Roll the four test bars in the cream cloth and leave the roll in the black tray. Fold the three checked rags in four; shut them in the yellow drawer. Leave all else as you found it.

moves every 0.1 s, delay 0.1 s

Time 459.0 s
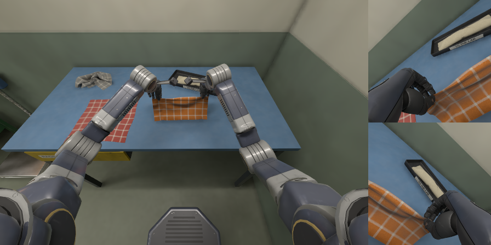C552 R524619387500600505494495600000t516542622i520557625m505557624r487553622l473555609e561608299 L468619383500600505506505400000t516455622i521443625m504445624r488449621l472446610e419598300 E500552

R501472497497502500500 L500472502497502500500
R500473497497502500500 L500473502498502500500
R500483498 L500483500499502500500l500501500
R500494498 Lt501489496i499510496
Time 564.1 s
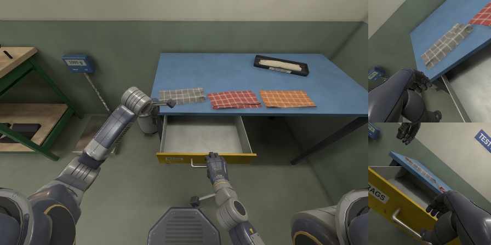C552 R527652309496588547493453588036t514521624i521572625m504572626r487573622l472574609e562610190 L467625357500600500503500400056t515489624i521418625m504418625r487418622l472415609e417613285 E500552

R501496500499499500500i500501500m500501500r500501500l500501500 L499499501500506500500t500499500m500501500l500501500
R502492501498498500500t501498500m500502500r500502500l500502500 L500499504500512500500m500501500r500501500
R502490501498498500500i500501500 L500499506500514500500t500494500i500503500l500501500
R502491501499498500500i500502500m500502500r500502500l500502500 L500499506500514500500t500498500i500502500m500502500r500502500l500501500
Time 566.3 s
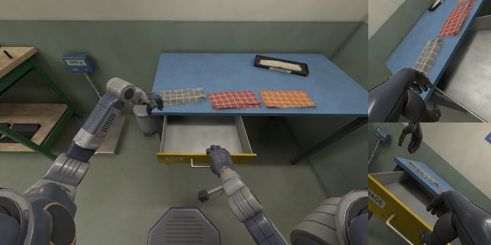C552 R529642310493591540484459590043t515518624i521576625m504576626r487577622l472578609e577613199 L466625364500600500451500413049t515485624i521422625m504421625r487420622l472419609e411608286 E500552

R495500502498501502500
R492500504498501504500e489508505
R489500505498501505500e484510506
R485499508497501507500e482513510
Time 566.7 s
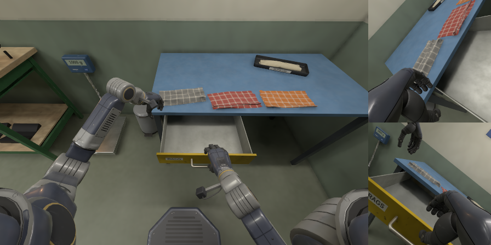C552 R526643312489592538487461591043t515518624i521576625m504576626r487577622l472578609e575616200 L466625364500600500451500413049t515485624i521422625m504421625r487420622l472419609e411608286 E500552

R482497511496501508500e479516515
R480494513496500509500e477517519
R477491516497498510500e477518523
R475488519497496509500e477518529
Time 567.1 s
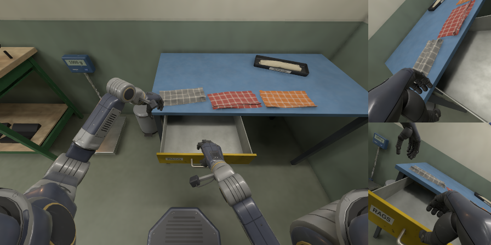C552 R517641317478592533492465593044t515517624i521576625m504576626r487577622l472578609e566622206 L466625364500600500451500413049t515485624i521422625m504421625r487420622l472419609e411608286 E500552

R475484522498495509500e478518534 L500499499
R476479523500493508500e481516538
R479476523501490506500e486514542
R482474523502488504500e491511546
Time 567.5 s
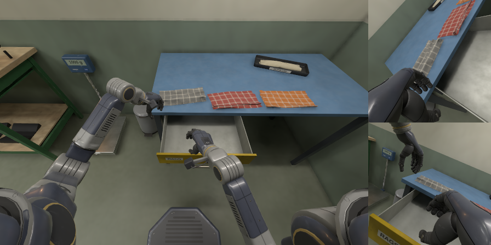C552 R506633327464589528487466593044t515517624i521576625m504576626r487577622l472578609e557630221 L466625363500600500451500413049t515485624i521422625m504421625r487420622l472419609e411608286 E500552

R487473522503487502500
R492474520504486499500
R497476517504484497500e512500549
R504480513504484494500e521496547
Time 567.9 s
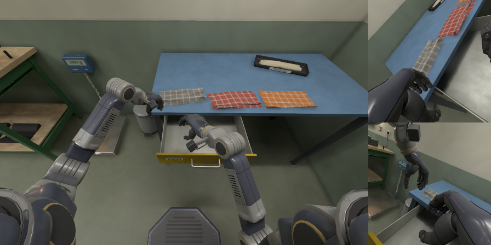C552 R500622336457587523468462587044t515517624i521576625m504576626r487577622l472578609e555633242 L466625363500600500451500413049t515485624i521422625m504421625r487420622l472419609e411608286 E500552

R512485510504484491500e527492543
R516489506503484489500e530489538
R522494503501484488500e534485533
R526499500500485487500e536483527
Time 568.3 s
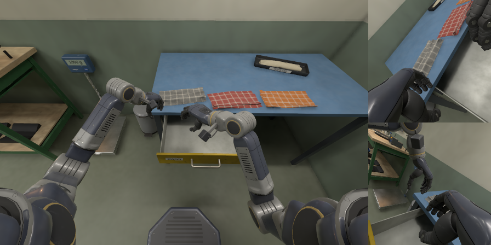C552 R506616340466592518442465574044t515517624i521576625m504576626r487577622l472578609e566630261 L466625363500600500451500413049t515485624i521422625m504421625r487420622l472419609e411608285 E500552

R529502497499487486500e537481521
R531504494498488487500e536480515
R532505492496489488500e534480510
R532506492496491489500e531480507
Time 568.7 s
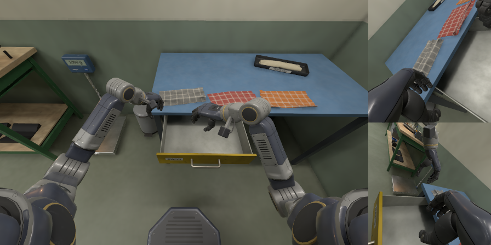C552 R519618339483598510423480561044t515517624i521576625m504576626r487577622l472578609e582622270 L466625363500600500451500413049t515485624i521422625m504421625r487420622l472419609e411608285 E500552

R530505492496492490500e528482504
R526504491495494492500e523484503
R521503492496495493500e518486501
R516503493497496495500e513489500
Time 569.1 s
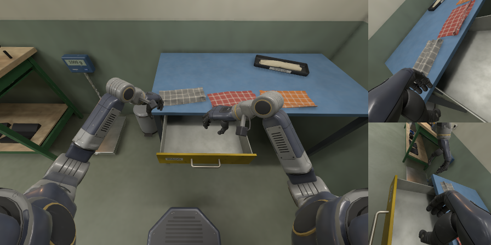C552 R532620335496600503415495552044t515517624i521576625m504576626r487577622l472578609e594615271 L466625363500600500451500413049t515485624i521422625m504421625r487420622l472419609e411608285 E500552

R510502495498498497500e509493500
R504500497
hold
hold
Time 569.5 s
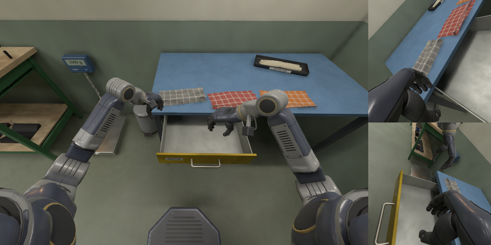C552 R536621334500600500413500550044t515517624i521576625m504576626r487577622l472578609e598612271 L466625363500600500451500413049t515485624i521422625m504421625r487420622l472419609e411608285 E500552

hold
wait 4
R494501502500496500500 L503500502500507500500
R489502506500492500500 L507500506500513500500t500499500i500501500r500501500
R487503508500491500500 L510500508501514500500m500501500
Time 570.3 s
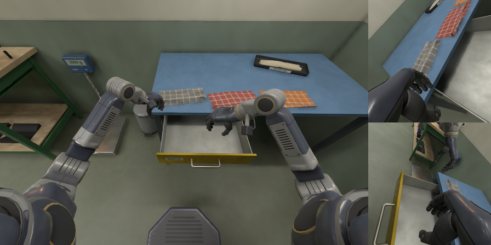C552 R534622335500600500411500546044t515517624i521576625m504576626r487577622l472578609e598611272 L467625364500600500445500417049t515485624i521422625m504421625r487421622l472419609e411607286 E500552

R487503508500492500500 L511501508501514500500
R486503508500492500500 L511501507500515500500
R485503508500491500500 L512501506500515499500l500501500
R485503508501491500500 L514502506500514499500
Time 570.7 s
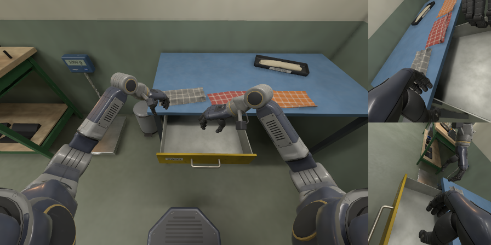C552 R528623338500600499406500534044t515517624i521576625m504576626r487577622l472578609e596609279 L472626368500600500427500431047t515484624i521423625m504422625r487421622l472419609e412604291 E500552

R485504508501492500500 L514502507500514500500
R484504508500492500500 L514502507500514500500
R483504508500491500500 L515502506501514500500r500501500
R482504509500491500500 L516503506501513500500t500499500m500501500
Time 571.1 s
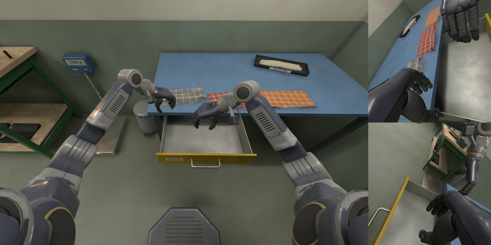C552 R521625342500600500402500521044t515517624i521576625m504576626r487577622l472578609e593606286 L478627371500600500414500449047t515484624i521423625m504422625r487421622l472420609e416600297 E500552

R481504509501491500500 L517503506500513500500
R481505509501491501500 L519503505500512500500i500501500
R481505510500491501500 L520503505500512500500l500501500
R479505510500490500500 L521504506500512500500
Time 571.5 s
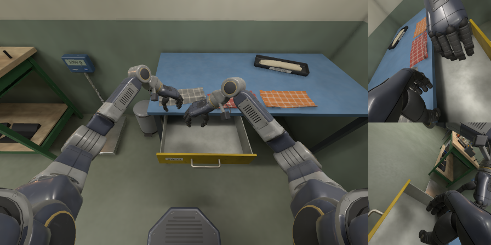C552 R513628347500600500400500507044t515517624i521576625m504576626r487577622l472578609e587603293 L487629374500600500406500467046t515483624i521423625m504423625r487422622l472420609e423596303 E500552

R478506510500490500500e483488519 L522504506501512500500r500501500
R478506510501491500500 L523505505501512500500t500499500
R479506509501492500500 L522505505500512500500
R487503505500495500500 L514502502500507500500
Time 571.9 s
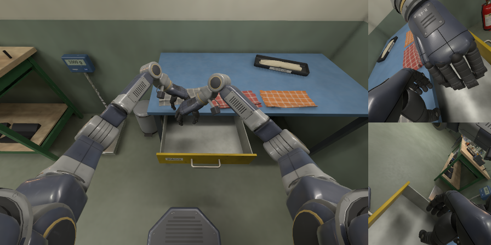C552 R503630352500600500400500492044t515517624i521576625m504576626r487577622l472578609e579598301 L497631377500600500401500485045t515483624i521423625m504423625r487423622l472421609e433591309 E500552

R496500501 L505500499
hold
hold
hold
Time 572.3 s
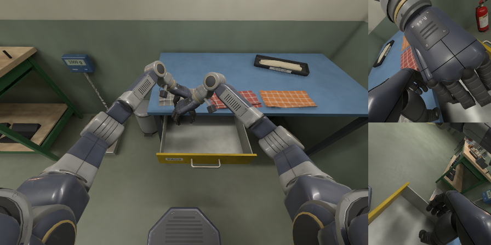C552 R501631353500600500401500490044t515517624i521576625m504576626r487577622l472578609e576597303 L499631378500600500401500489045t515483624i521423625m504423625r487423622l472421609e438589311 E500552

hold
R501500500
hold
hold
hold
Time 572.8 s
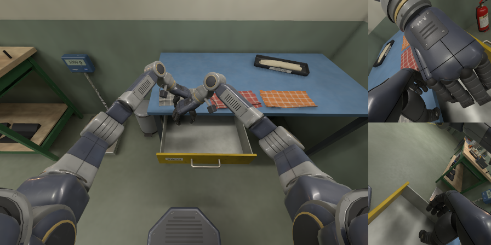C552 R501631353500600500401500490044t515517624i521576625m504576626r487577622l472578609e576597303 L499631378500600500401500489045t515483624i521423625m504423625r487423622l472421609e438589311 E500552

B502500500
B509500500
B518501500
B527502500
B535502500
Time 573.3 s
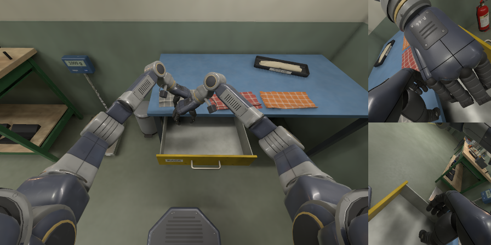C552 R501631354500600500401500490044t515517624i521576625m504576626r487577622l472578609e576597305 L499631379500600500401500489045t515483624i521423625m504423625r487423622l472421609e438589312 E500552

B541502499
B546502499
B548502500
B548502500
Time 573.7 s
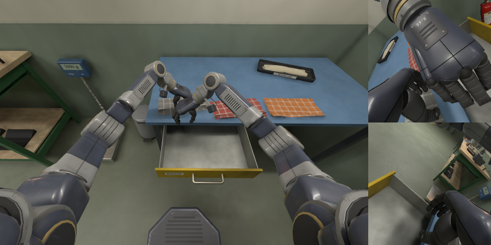C552 R501631354500600500401500490044t515517624i521576625m504576626r487577622l472578609e576597303 L499631378500600500401500489045t515483624i521423625m504423625r487423622l472421609e438589311 E500552

B547502500
B544502499
B539502499
B532501500
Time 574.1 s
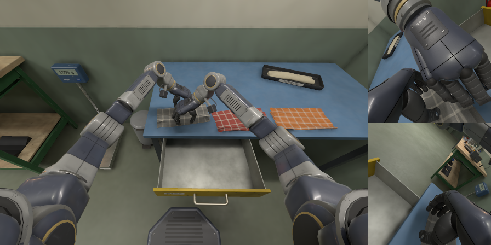C552 R501631353500600500401500490044t515517624i521576625m504576626r487577622l472578609e576597303 L499631378500600500401500489045t515483624i521423625m504423625r487423622l472421609e438589310 E500552

B524501500
B516501500
hold
hold
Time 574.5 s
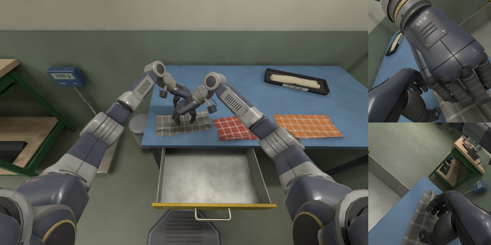C552 R501631352500600499401500490044t515517624i521576625m504576626r487577622l472578609e576597302 L499632377500600500401500489045t515483624i521423625m504423625r487423622l472421609e437589309 E500552

hold
hold
hold
hold
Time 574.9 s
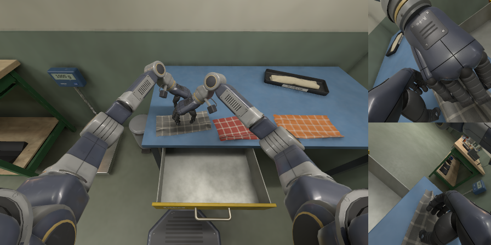C552 R501631353500600500401500490044t515517624i521576625m504576626r487577622l472578609e576597304 L499631378500600500401500489045t515483624i521423625m504423625r487423622l472421609e437589311 E500552

hold
hold
hold
hold
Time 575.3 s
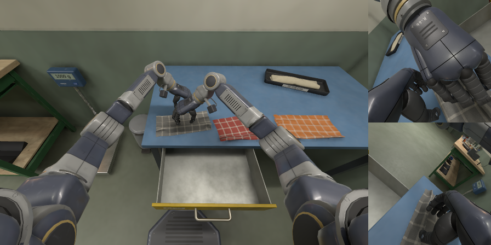C552 R501631353500600500401500490044t515517624i521576625m504576626r487577622l472578609e576597303 L499631378500600500401500489045t515483624i521423625m504423625r487423622l472421609e438589310 E500552

R499506499 L499506498
R499513500500500501500 L498513498500500499500
R498516500 L498516498
R498516500 L498515499
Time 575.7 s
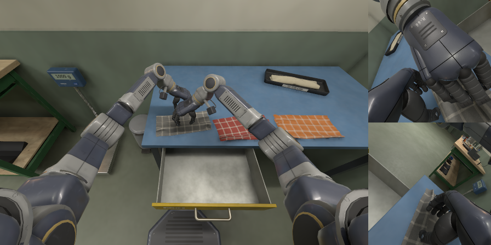C552 R501634353500600500401500490044t515517624i521576625m504576626r487577622l472578609e576598303 L499634378500600500401500489045t515483624i521423625m504423625r487423622l472421609e438590310 E500552

R498516499500500501500 L499514498500501499500
R499514499 L498513497
R499508499 L499508498
L499502499501500500500
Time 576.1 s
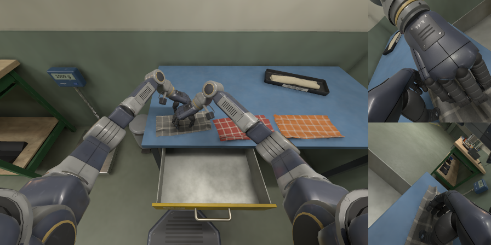C552 R500641354498600499401498490044t515517624i521576625m504576626r487577622l472578609e574601301 L498641377501600500401501490045t515483624i521423625m504423625r487423622l472421609e438593309 E500552

R500499499
hold
hold
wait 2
L500498498
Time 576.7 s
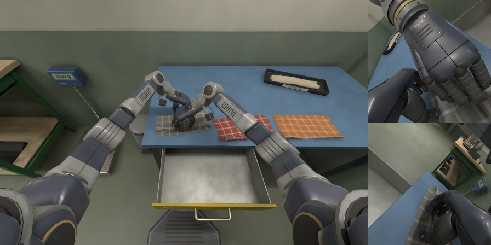C552 R500642354498600499401498490044t515517624i521576625m504576626r487577622l472578609e574602301 L498642377501600500401501490045t515483624i521423625m504423625r487423622l472421609e438593308 E500552

hold
hold
hold
R500501499 L500502499
R500504499 L500504499
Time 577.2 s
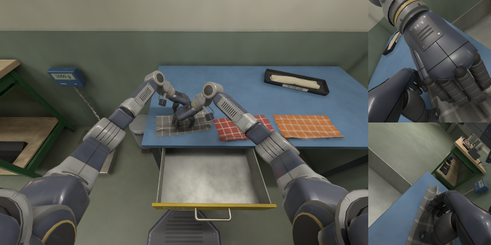C552 R500642354498600500401498490044t515517624i521576625m504576626r487577622l472578609e574602301 L498642377501600500401501490045t515483624i521423625m504423625r487423622l472421609e438593308 E500552

R500506498 L500505498
R500506498 L500505498
R500505499 L500506498
R500505499 L500506499
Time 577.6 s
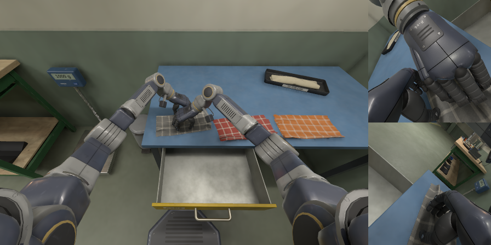C552 R500644354498600500401498490044t515517624i521576625m504576626r487577622l472578609e574602300 L498644377501600500401501490045t515483624i521423625m504423625r487423622l472421609e439594308 E500552

R500506499 L500505499
R500505499 L500504498
R500503499 L500503498
hold
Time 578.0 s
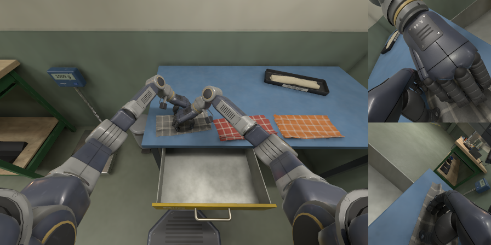C552 R500646354498600500401498490044t515517624i521576625m504576626r487577622l472578609e573603300 L498646377502600501401502490045t515483624i521423625m504423625r487423622l472421609e439595308 E500552

R500502499m500501500
Lm500501500
Rm501501500
Rm501501500
Rr500497500l500498500 Lt500498500i500503500m500502500r500502500l500503500
Rt500508500i500496500m500498500r500494500l500494500 Lt500493499i500504499r500506500l500507500
Rt501516498i500492499m500496499 Lt501485498i500508499m500504499
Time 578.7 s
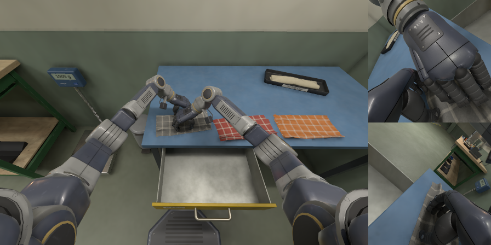C552 R500646354499600500401499490044t515517624i521576625m505576625r487575622l472577609e573603300 L498646378501600501401501490043t515482624i521425625m504425625r487424622l472423609e439595308 E500552

R500502499500500501500t502521496i499490498m500494499 L499502499500500499500t502479496i500510498m500505499r500505499
Rt502518495i499490498m500493499r500496500l500496500 Li500509499m500506499r500504500l501503500
Rt501512497i500492499m500494500r500495500l500495500 Lt501489497i500508499m500506499r500505500l501505500
Ri500494500m500495500r500495500l500495500 Lt500493498i500507499m500506499r500506500l500506500
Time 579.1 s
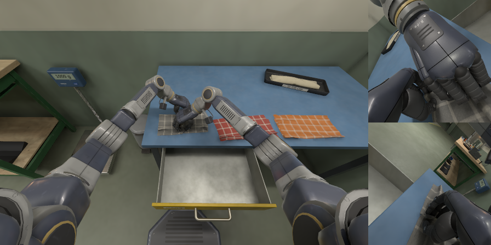C552 R500647354498600500401498490013t517538620i520565623m504569624r487569622l472571610e573604300 L498647378502600501401502490014t517462621i521435624m504431624r487431622l472429609e439595308 E500552

R501500499500500501500t500504500i500495500m500496500r500495500l500496500 L500500498500500499500t500495499m500505500r500505500l500505500
Rt500504499i500495499m500495499r500495500l500495500 Li500504499m500504500r500504500l500504500
Rm500496500r500495500 Lt500497499i500504499m500503500r500503500l500503500
Rt500504499i500496499m500496500r500496500l500496500 Lt500496499i500504499m500503500r500503500l500503500
